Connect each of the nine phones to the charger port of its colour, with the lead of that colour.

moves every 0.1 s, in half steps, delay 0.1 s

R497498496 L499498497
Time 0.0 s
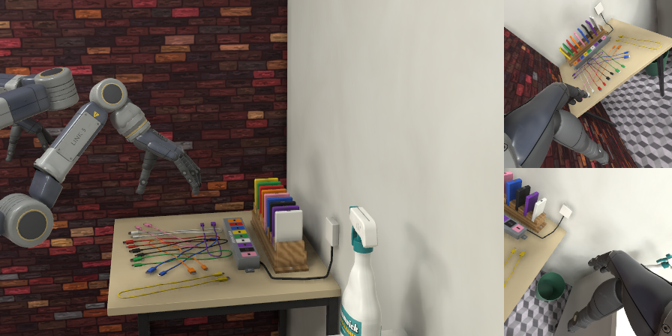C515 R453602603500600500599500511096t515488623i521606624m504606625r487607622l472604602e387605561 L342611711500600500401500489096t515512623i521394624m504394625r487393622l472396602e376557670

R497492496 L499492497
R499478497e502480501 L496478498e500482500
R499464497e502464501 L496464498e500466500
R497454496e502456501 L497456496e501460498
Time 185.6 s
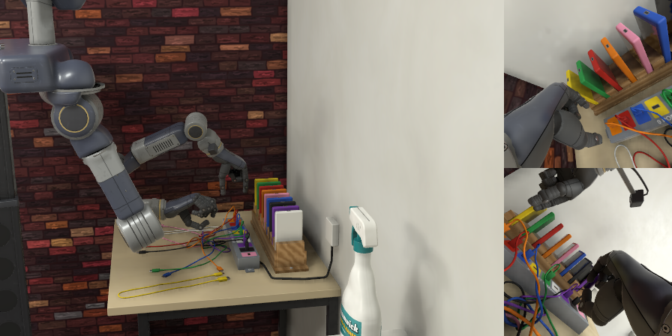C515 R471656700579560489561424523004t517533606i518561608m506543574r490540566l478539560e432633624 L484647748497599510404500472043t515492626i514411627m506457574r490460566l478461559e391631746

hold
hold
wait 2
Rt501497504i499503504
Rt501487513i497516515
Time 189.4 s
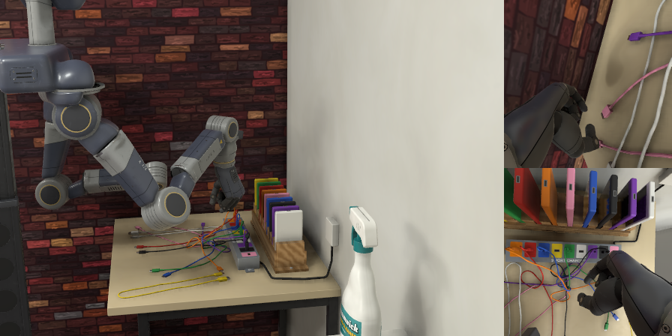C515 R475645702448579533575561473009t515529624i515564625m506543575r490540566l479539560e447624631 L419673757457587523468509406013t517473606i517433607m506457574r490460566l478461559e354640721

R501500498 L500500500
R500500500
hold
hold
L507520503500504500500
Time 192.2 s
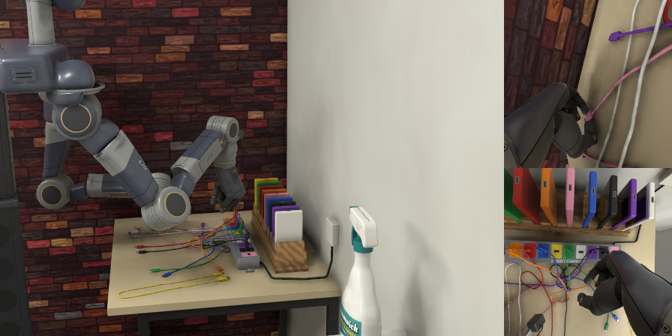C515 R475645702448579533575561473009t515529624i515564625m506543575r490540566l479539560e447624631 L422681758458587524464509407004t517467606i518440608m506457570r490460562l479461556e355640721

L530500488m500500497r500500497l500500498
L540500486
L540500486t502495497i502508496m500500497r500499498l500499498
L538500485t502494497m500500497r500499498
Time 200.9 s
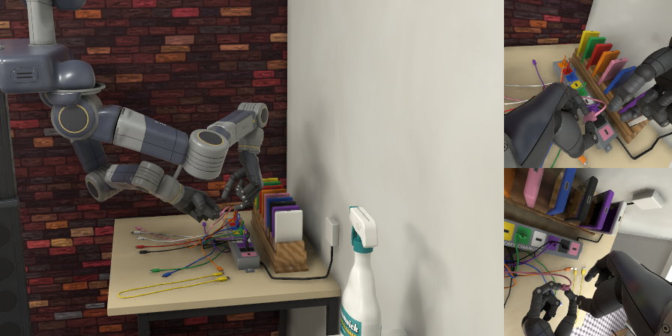C515 R485635682432572487571561466016t515525624i516569625m506543575r490540566l479539560e471589626 L477649686575561477485482403005t518468607i519441608m506456563r490457556l478459551e389636729

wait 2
R480518499503496499500t500502500i499498500e502496487
R465536499505494498500t500505500i500496500e502494477
R467540509504496500500i500496500e502494492 L497498501
R476534522t500504500i500495500e503490512
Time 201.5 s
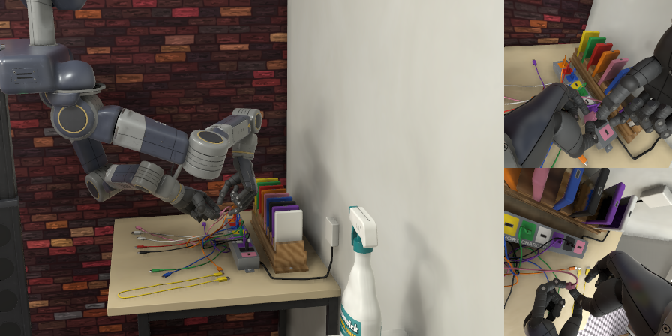C515 R480641682433573486573561469012t515527624i515566625m506543575r490540566l479539560e472588623 L477649686575562477485482403005t518468607i519441608m506456563r490457556l478459551e389636729

R487522523t500504500i500495500e504488520
R493510514i500495500e505486513
R497504505t500503500i501495500e503492508
Rt500504500i501495500
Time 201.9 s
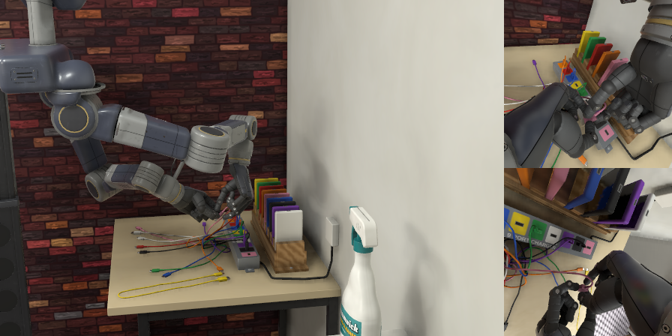C515 R478645686432572486572562470005t515532624i516561625m506543575r490540566l479539560e472586625 L477649686575562477485482403005t518468607i519441608m506456563r490457556l478459551e389636729

Ri501495500
Rt499504500i500495500
Rt499504500i500495500
Rt500501500i500498500
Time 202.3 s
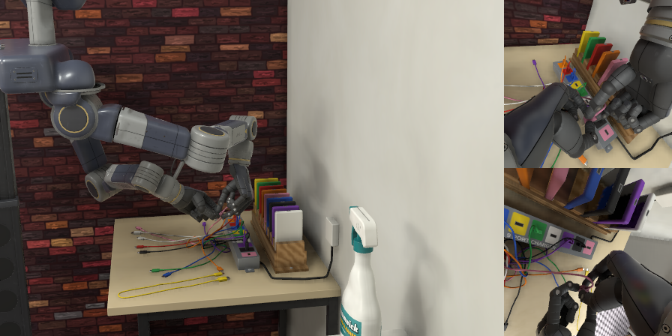C515 R478645686432572487572562470000t515535624i516556626m506543575r490540566l479539560e472586625 L477649686575562477485482403005t518468607i519441608m506456563r490457556l478459551e389636729

Rt501504499i501494498m500500499l500501499 Lt500494497i501507497
Rt501509497i502490496m500500497r500500497l500500498 Lt500498499i500503499
Rt501511496i502488495l501500497 L496498500t500501500i500499500
R497496501t501511496m500500497r500500497l501500497 L492496503t500503500i500498500
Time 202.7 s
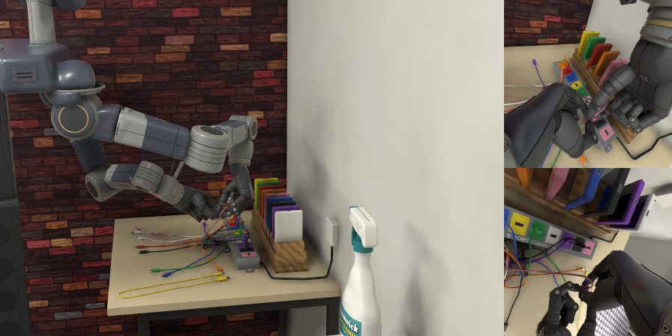C515 R478645686432572487572562470000t515536624i516555626m506544573r490540564l479539558e472586625 L477649686575561477485482403005t518468607i518441609m506456563r490457556l478459551e389636729

R500494500t501512496i502488496m500500497r500500497 L485494504t500504501i500497500
R506490501m500500497r500500497l500500498 L470486508t500505501i500496499
R511486501499498497500m500500497r500500497l500500498 L460480510t499511501i499488499m500501505r500502503l500500503
R516492499502490492500 L465488508506502501500t497516504i497481503m500500506r500502506l500501503
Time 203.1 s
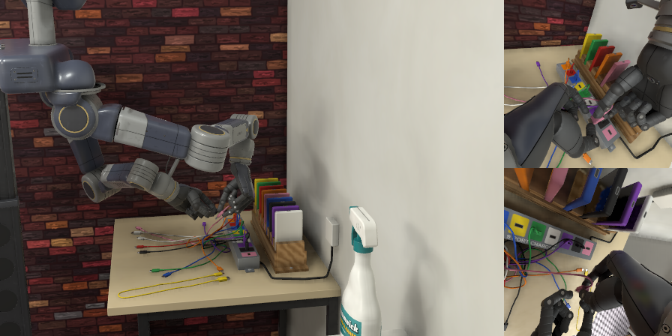C515 R480644686432573487572562470000t515537624i517554626m506544569r490540561l479539555e473585626 L472647687575562476485482403012t518473608i518437608m506456563r490457556l478459551e386637730

R520502494503482484500m500500497r500501497l500501498 L479502503515502501500t497518511i497476515m500499507r500501504l501502506
R528514487504474473500 L488522497523504502500t500518515i498484516m500500506r500500502l500501504
R533522482504468464500m500500497l500501498 L495538493530504503500t501510512m500501505r500500502l500500503
R529526481503468457500 L498548490531504504500i500497504l500500502
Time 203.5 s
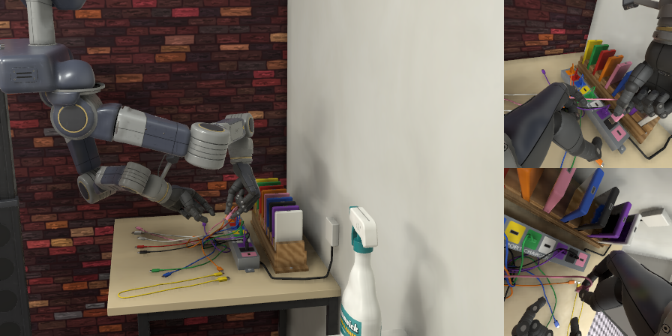C515 R486646684447582479585550483000t515537624i517554626m506544566r490541558l479540553e473584624 L468650688574565483482494402046t516495621i515411623m506456572r490459561l478460557e383638730

R524526483503472453500m500501497r499501499l500501499e499494466 L498552490531506504500t499501501r500500502
R519528489502476450500e500494482 L498552490534506503500t500501500m500500501r500500502
R514532493496478452500 L500546491532506502500t499501500r500500502l501500501
R514536498496484463500r500501499l500501499 L501532494525504503500r500500502
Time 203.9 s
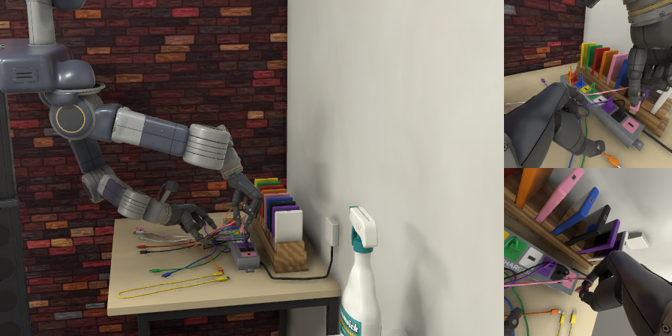C515 R493652681484595472598517503000t515536624i517554626m506545563r490542557l478541552e473582617 L468661686572570497478518404050t516497624i515409626m506457574r490459564l478460558e386637728

R515538501496490476500 L500520496517502501500
R511534501 L501508498508502502500r500501501l500501501
R502524501500500496500 Lr500501501
R498510499 L497498501500500500500
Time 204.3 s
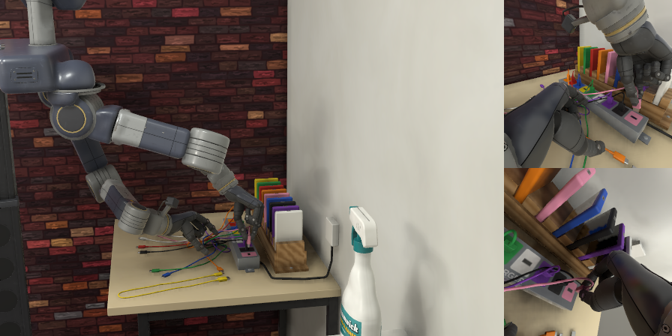C515 R496660681500595469600503509000t515536624i517554626m506545563r490542556l478542551e472585619 L469665685571571503476528407050t515498624i515409626m506457574r490459565l479461559e389636726

R498502499500500500500
hold
R497498501
R497500501501500498500
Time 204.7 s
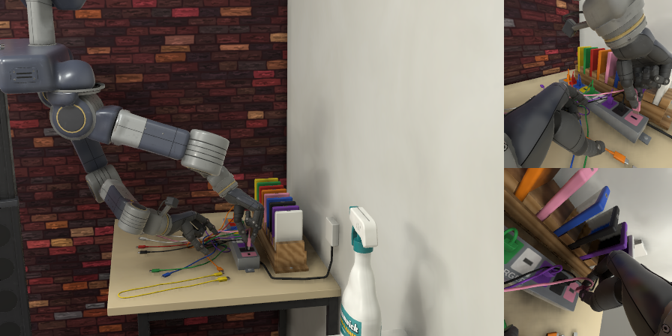C515 R496661680500595469600502509000t515536624i517554626m506545563r490542556l478542551e472586619 L469665685571571504476528407050t515498624i515409626m506457574r490460566l478461560e389636726

R496508500503502493500
R495514497507506490500
R495512497506504492500t503512496r500501500
hold
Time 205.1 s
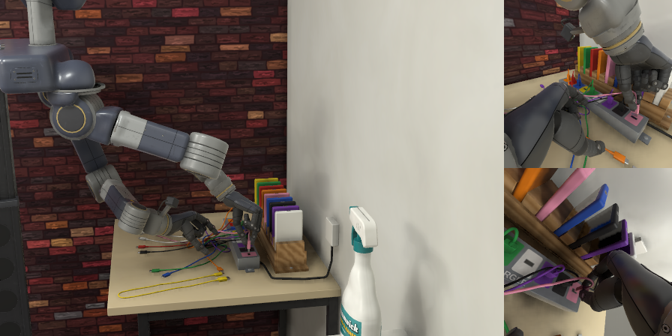C515 R496663680504596472600497506000t515536624i517554626m506545563r490542556l478542551e471588619 L469665685571571503476528407050t515498624i515409626m506457574r490460566l478461560e389636726

hold
hold
R499498502
R499500502498502499500
R500502500
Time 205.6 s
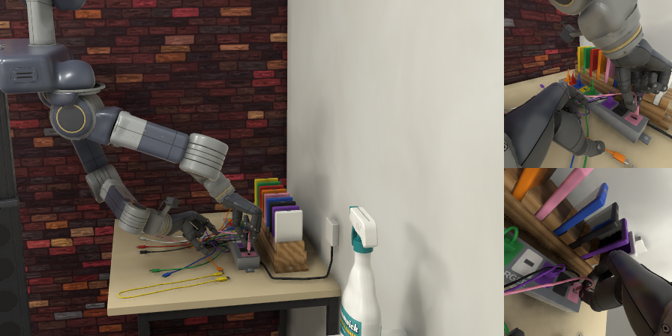C515 R496664680505596473600496506000t515537624i517554626m506545563r490543556l478542551e471589618 L469665685571571503476528407050t515498624i515409626m506457574r490460566l478461560e389636726

R498504499
R497504501e502496505
R497502505
R498498504503500499500
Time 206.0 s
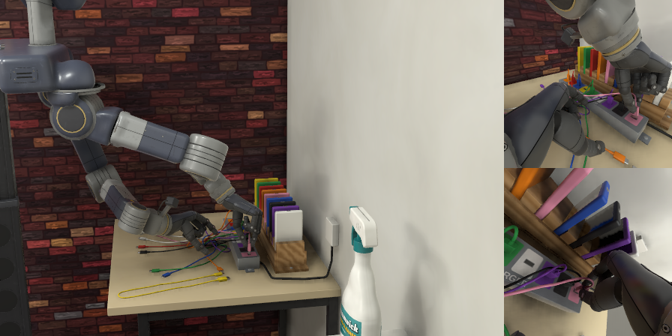C515 R496665680505596472600496506000t515537624i517554626m506545563r490543556l478542551e471589619 L469665685571571503476528407050t515498624i515409626m506457574r490460566l478461560e389636726

R497498501507498499500
R498500495513496500500
R498502490520498501500
R497502488522508500500
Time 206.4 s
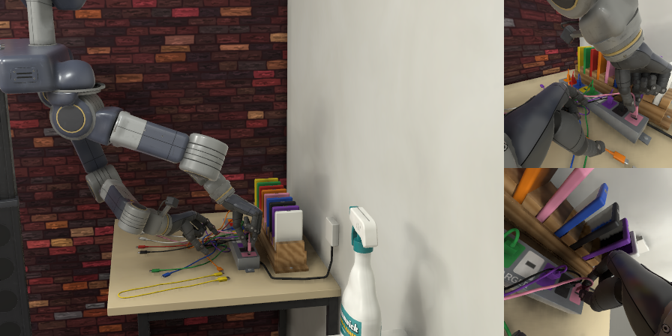C515 R496665681506597477600495507000t515537624i517554626m506545563r490543556l478542551e471589616 L469665686571571503476528407050t515498624i515409626m506457574r490460566l478461560e389636726

R496504489523516498500
R495506491519510493500
R494508495511500492500
R498508499496496503500e503494504
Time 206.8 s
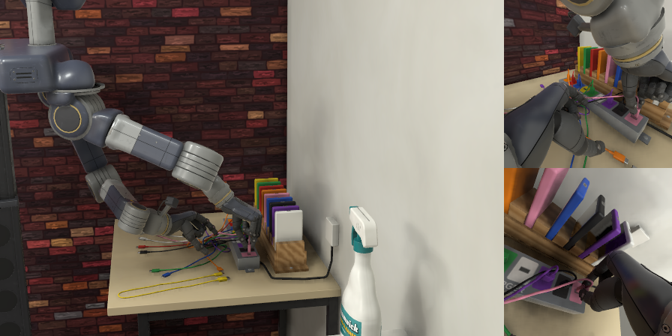C515 R496665679507599493600493499000t515537624i517554626m506545563r490543556l478542551e468592608 L469665685571571503476528407050t515498624i515409626m506457574r490460566l478461560e389636726

R503508504487498514500e510488525
R502508505492500507500t502510497i502487495e506496516
R496508500504500497500e497506496
hold
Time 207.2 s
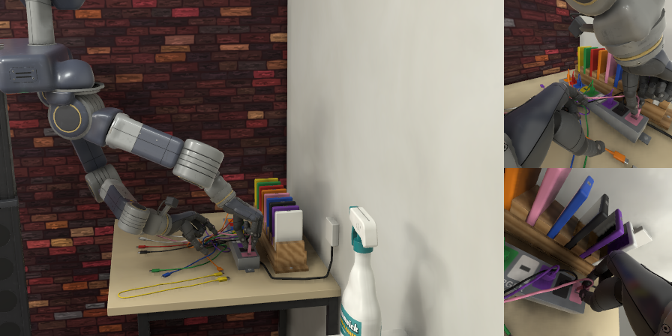C515 R497666679504599489600496501000t515537624i517554626m506545563r490543556l478542551e469591610 L469665686571571503476528407050t515498624i515409626m506457574r490460566l478461560e389635726

hold
R496508498500500500500
hold
hold
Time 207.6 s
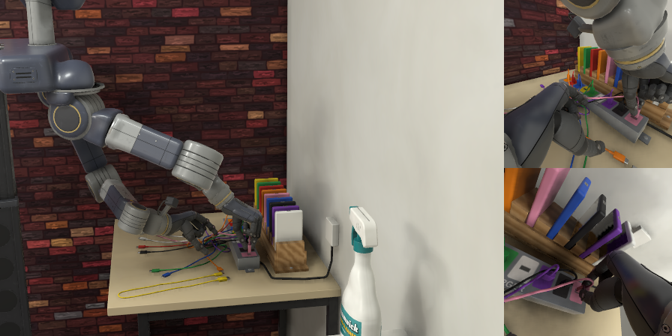C515 R496666679507599492600494501000t515537624i517554626m506545563r490543556l478542551e469591608 L469665685571570503476528407050t515498624i515409626m506457574r490460566l478461560e389636726

R495512497503500495500t504514496i502484494
R493518497506500492500t505523491i504475488m500500501r500500501l501500501
R495520496505500504500t506529487i506470484
R502518496499500515500i506470483m500501500r499500500
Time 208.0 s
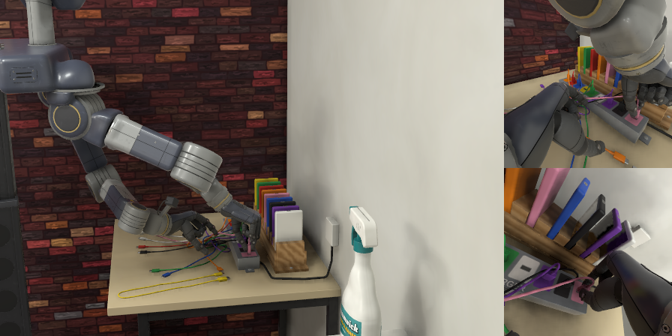C515 R496667679510599495599490501000t515537624i516554626m506545563r490543556l478542551e468592607 L469665686571571503476528407050t515498624i515409626m506457574r490460566l478461560e389636726

R497522501491500505500i506469483m500500499
R491524505485500490500t506529487r500500499l500500499
R494524504487502498500t504529486e506506534
R499520502495500511500
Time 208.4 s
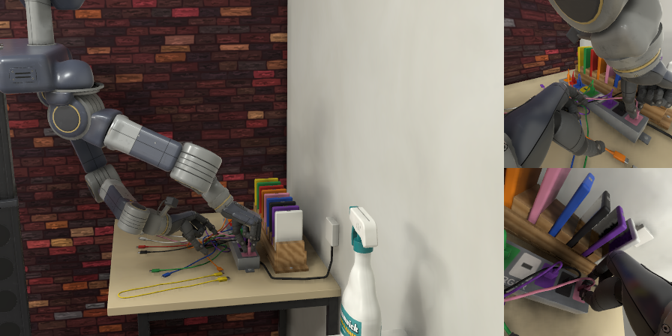C515 R496668679509599490600491501000t514537624i517553625m506545563r490543557l478542551e468593610 L468665685571570503476528407050t515498624i515409626m506457574r490460566l478461560e389635726

R497522496505500507500
R495520493513500495500
R494520495506500496500
R496518498496500503500
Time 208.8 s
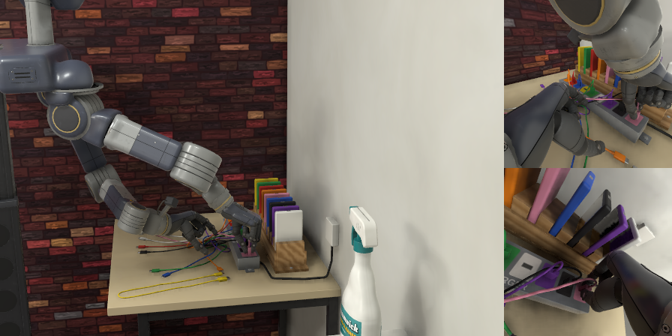C515 R496669679508599494600492501000t513538623i517553626m506545563r490543556l478542551e468593608 L468665685571570503476528407050t515498624i515409626m506457574r490460566l478461560e389636726

R497510501
R498502499496500503500
R498496499
R498490499
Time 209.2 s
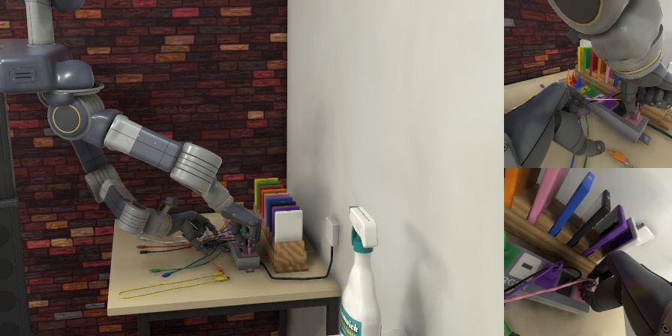C515 R496668679507599492600493501000t513538623i517553626m506545563r490543556l478542551e468593609 L469665686571571503476528407050t515498624i515409626m506457574r490460566l478461560e389636726

hold
hold
Rt504523491i504477489 Lt500499499i500502498
Rt501508498i501492497 Lt500494493i500503496
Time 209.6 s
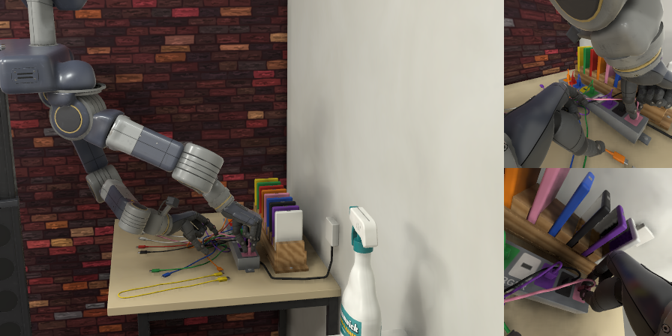C515 R496668679506599492600494501000t514537624i517553626m506545563r490543556l478542551e468592608 L469665686571571503476528407050t515498624i515409626m506457574r490460566l478461560e389636726

Rt500499500i500501500 Li500505493
R497488501t500498500i500502500 Lt499496493i500504492
R497476501t500497500i500503500 Lt500495491i500504492
R497464501t500497499i499504499e508478497 Lt500495491i500504492
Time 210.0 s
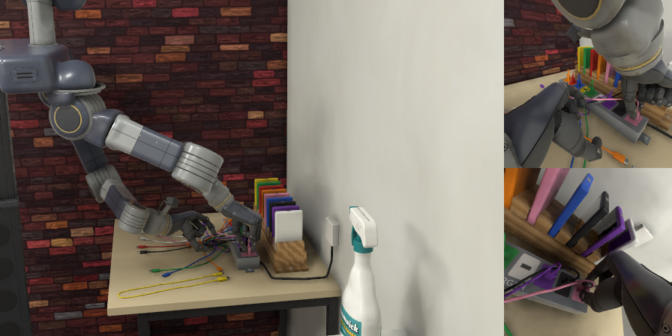C515 R496667679507599492600493501000t513535624i517555626m506545563r490543556l478542551e468592608 L469665685571571503476528407041t515491618i515415619m506457574r490460566l478461560e389636726

R497448501t501493500i499509500m500499505r500499502l500498504e511468496 Lt501494492i501504493
R497438501t501496500m500499504r500498506l500499503 L498498504501500503500t501495495i501505494
R497458501i499505500m500499508r500499504l501498506 L494498517498500513500t501496497i501505496
Rr500499503l500499503 L487500536498500523500t500496498i500504498e483504521
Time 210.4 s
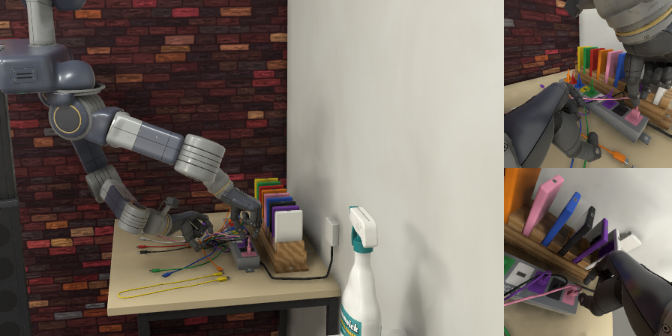C515 R496656679507599492600493501009t514529624i516563626m506544566r490542558l478540553e470586607 L469665686570571504476528407031t516485608i516421609m506457574r490460566l478461560e389636726

R497498501m500501504r500500502l500500503 L467508564499498535500t500495499i500504499
Rt501500500m500500502l500500502 L449514589503494541500i500505500
Rm500500502r500500502 L436514596505492540500t501497500i501505500
R494496499501500503500r500500502l501500502 L433508594507492541500t501498500i501505500
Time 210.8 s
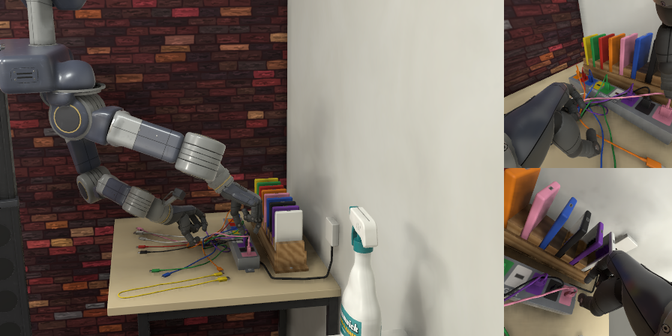C515 R496655679507599492600494501010t514529624i515564625m507544572r490541562l478540557e470586607 L462667699551586504472522407023t516479606i516426607m506457574r490460566l478461560e379638731

R478486490507502508500m500500502r500500502 L431504593507490545500i501505500
R459478480515504514500r500500502l500500501 L430502591504488551500t500499500i500505500
R430482471528506525500l500499501e466510422 L432502587501488554500t500497500i500504500
R404492469541506531500r500499501e445522398 L434504582499488557500t500496500i500505500
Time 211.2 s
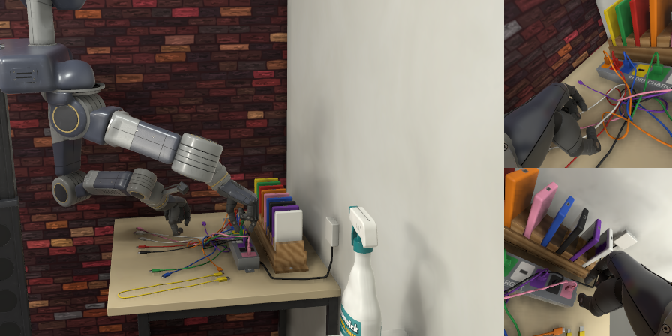C515 R491652677501600497600499499010t515529624i515564625m507543574r490541565l479540559e468586601 L446669719519598510472515405018t517477606i517433607m506457574r490460566l478461560e363640729

R394508480548504530500e423542397 L443510573497488556500t500496500i500505500
R398522496548500525500e413550409 L454514558496490551500t501496500i501505500
R424524510541498522500e427540439 L472514535497494534500t501496500i501505500
R454522518529498518500e452528466 L488514516499496515500i500505500
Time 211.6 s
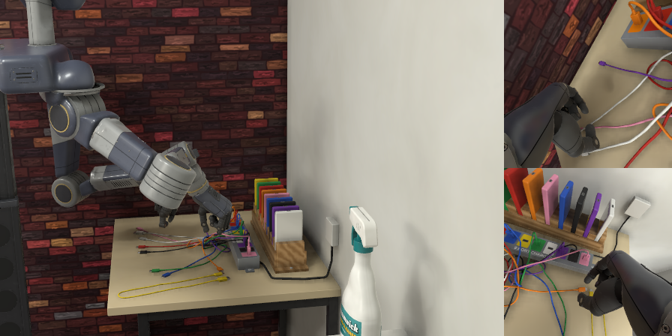C515 R470653674480593530598520500010t515529624i515564625m507543574r490540566l478539560e453594580 L432671734478597507477502403010t517473606i518438608m506457574r490460566l478461560e365640730

R478512514515498510500e479512488 L496508505500498504500t500497500i500504500
Re494502495 L499502502t500496500
R498500499 Lt500496500
R498500499500500500500 Lt500496500
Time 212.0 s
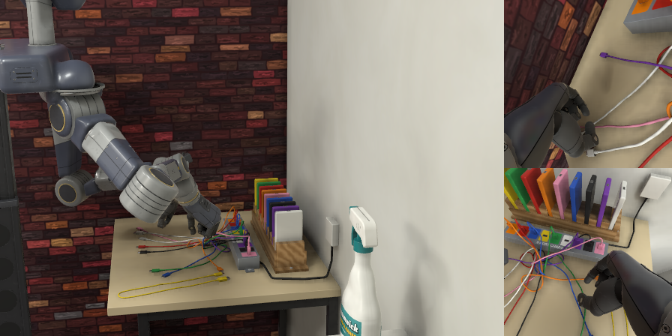C515 R463656677473586543596528505010t515529624i515564625m507543574r490540566l478539560e446597576 L431673737471596506478500402004t518468606i518443608m506457574r490460566l478461560e366640731

Lt500496500
Lt500498500
L495514491t500499499i500503499m500500499l500500499
L491534482t500498500i500501500m500499500l501500500
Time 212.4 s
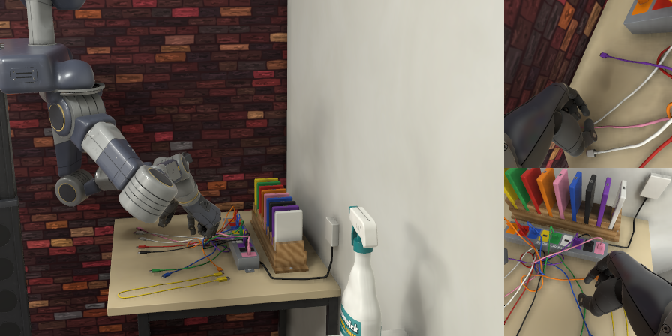C515 R463656677473586543596528505010t515529624i515564625m507543574r490540566l478539560e446597576 L431673737471596506478500402000t518464607i518443608m506457574r490460566l478461560e366640731

L491538482t500499499i500502499l500500499
L495532493t500501500i500499500m500500501l501500500
L496522498t500499500
L497514501i500499501
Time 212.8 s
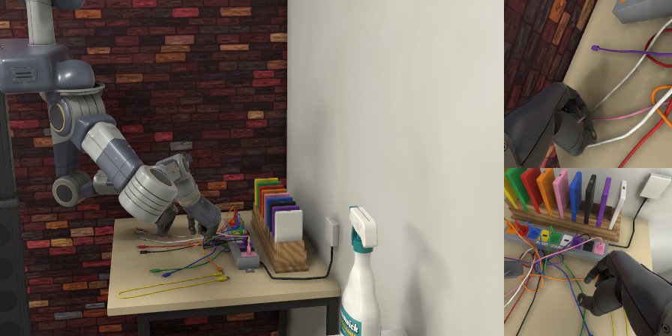C515 R463656677473586543596528505010t515529624i515564625m507543574r490540566l478539560e446597576 L430680734471596506478500402000t518463606i519445607m506456574r490460566l479461559e365640729

L504506506
L508502515
L516502523
L523502526
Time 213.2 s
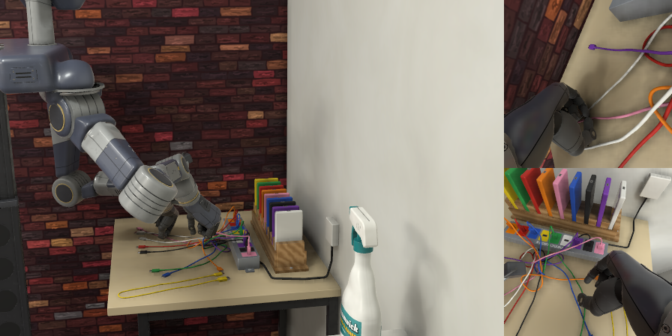C515 R463656677473586543596528505010t515529624i515564625m507543574r490540566l478539560e446597576 L430682735471596507478500402000t518462606i519445607m506457575r490460566l479461559e365640729

L528500529
L532502531i499498502
L534502532
L535500528i499497502
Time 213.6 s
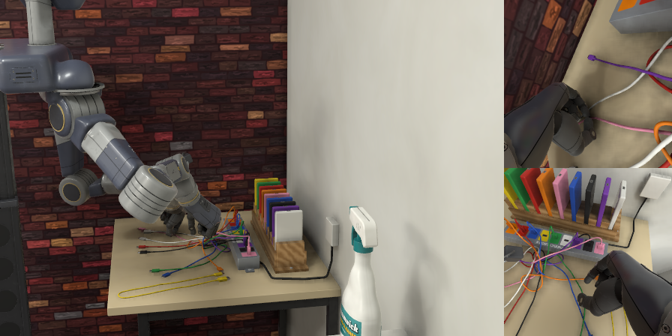C515 R463656677473586543596528505010t515529624i515564625m507543574r490540566l478539560e446597576 L436682741471596507478500402000t518462606i519445607m506457575r490460566l479461559e370639732

L533500524
L530502521
L520494514
L508484506i499497502
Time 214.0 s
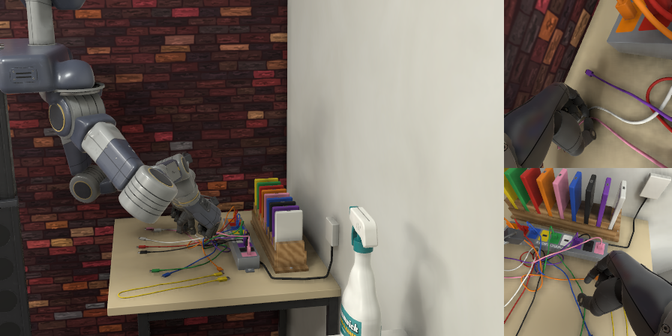C515 R463656677473586543596528505010t515529624i515564625m507543574r490540566l478539560e446597576 L444682746471596507478500402000t518462606i519444608m507457574r490460566l479461559e376638736

L499460502
L497436501i500501499
L498446499
L498476499
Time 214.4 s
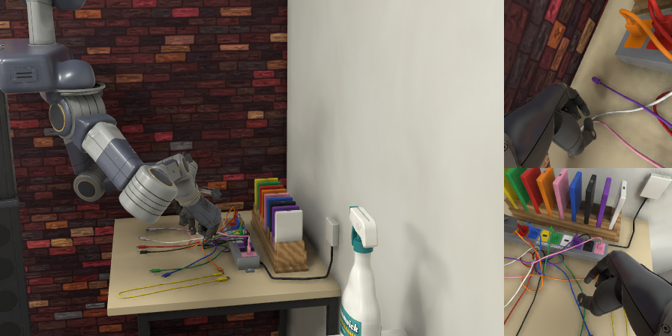C515 R463656677473586543596528505010t515529624i515564625m507543574r490540566l478539560e446597576 L445674747472596506478500402000t518462606i518442609m506457575r490460566l479461559e379637737

hold
hold
hold
hold
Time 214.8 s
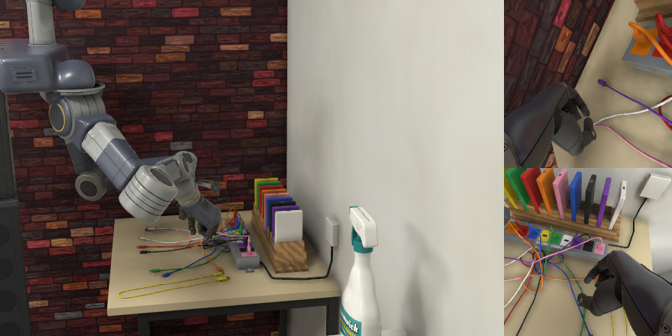C515 R463656677473586543596528505010t515529624i515564625m507543574r490540566l478539560e446597576 L445671746471596506478500402000t518462606i518443608m506457575r490460566l479461559e379637737

hold
hold
hold
hold
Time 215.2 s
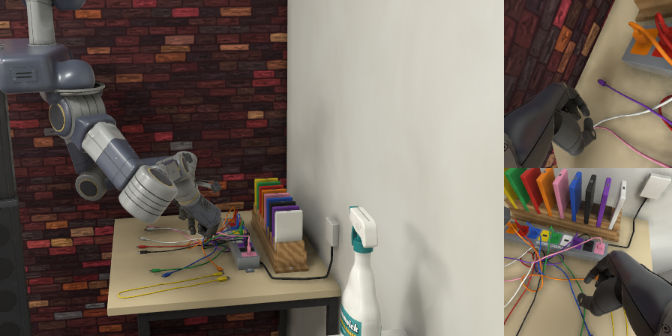C515 R463656677473586543596528505010t515529624i515564625m507543574r490540566l478539560e446597576 L445671746471596506478500402000t518462606i518443608m506457575r490460566l479461559e379637737

hold
hold
hold
hold
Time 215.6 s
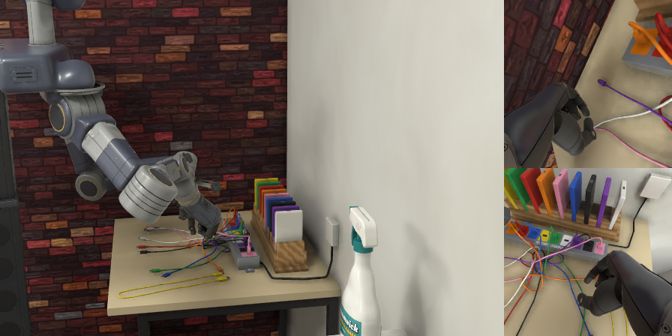C515 R463656677473586543596528505010t515529624i515564625m507543574r490540566l478539560e446597576 L445671746471596506478500402000t518462606i518443608m506457575r490460566l479461559e379637737

R496494505500506509500 L495498506489502495500t500507500i500494500
R493488510499514520500 L487500514482500491500t500511501i499490500
R491486518500522533500 L464510520485484495500
R489488523500526542500e527506531 L444520520495470502500t500506500
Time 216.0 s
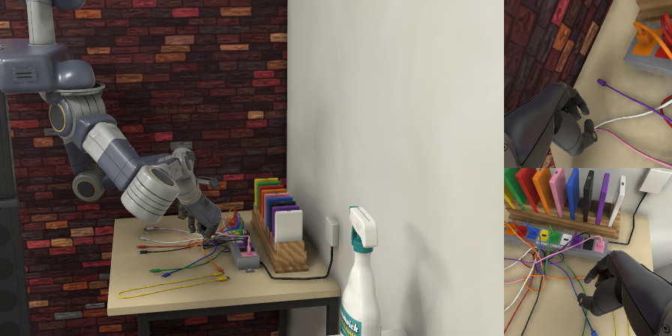C515 R463655678469584544594535500010t515529624i515564625m507543574r490540566l478539560e447598577 L444671747474597500478494403005t518467606i518438608m506457575r490460566l479461559e376638737

R486490524500528547500e526508534 L446514512504470506500
R486490524498530546500 L459502503509478509500e494502484
R483492525498530546500 L475496497510486507500e502502472
R484492524499528544500 L481498498507490508500e501502461
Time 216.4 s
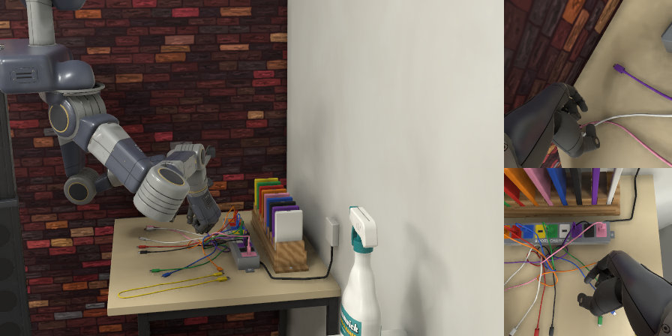C515 R460652684453571552575563482010t515529624i515564625m507543574r490540566l478539560e452600584 L434673750472596495498494400013t518473606i517433608m506457575r490460566l479461559e371639733

R484494524501528545500 L480498499505492507500e500502458
R483494525501530545500 L480498499506492505500e499502460
R481494526498530546500 L482496500506492505500e500500462
R482494524498530546500 L480496499505494507500e500498462
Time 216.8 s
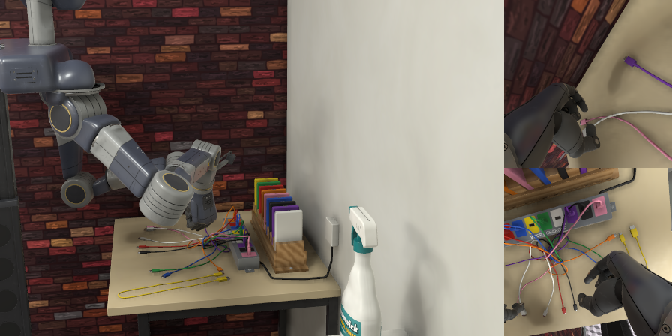C515 R456650689444553564544584468010t515529624i515564625m507543574r490540566l478539560e453604590 L430673750468595498505499400013t518473606i517433608m506457575r490460566l479461559e371640724

R483496523500530547500 L479496499505494507500e498498462
R483496521500530547500 L474496499505494507500e498498462
R486496515499526539500 L470494497505494509500e496498463
R490498511500520529500 L469494496505494509500e495496464
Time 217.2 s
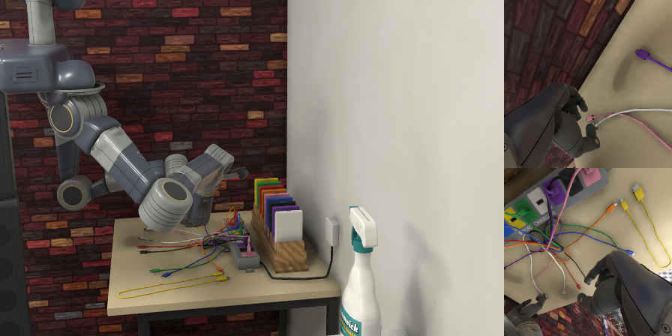C515 R453649695445534576504592462010t515529624i515564625m507543574r490540566l478539560e452610594 L425672750463593500509504401013t518473606i517433608m506457575r490460566l479461559e370640716

R493498505501510516500 L464494496504494511500e491494463
L458494495503494512500e488492461
R497500501500500500500 L458504495503496512500e484496473
L466514497502498510500e485498486
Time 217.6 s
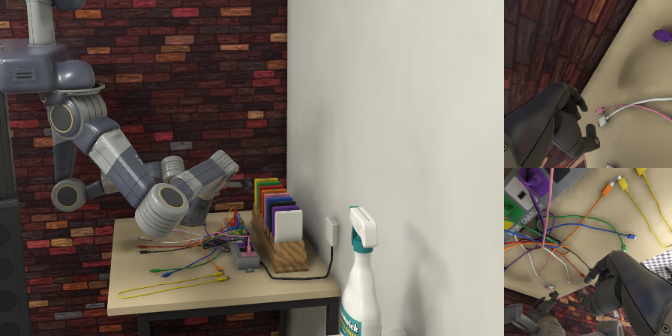C515 R452648697448526581487592462010t515529624i515564625m507543574r490540566l478539560e450612595 L418671749456590501513507401013t518473606i517433608m506457575r490460566l479461559e367639709

L479512499502498505500e492498494
L491504500501498503500e499498497
Le504500497
L498500499
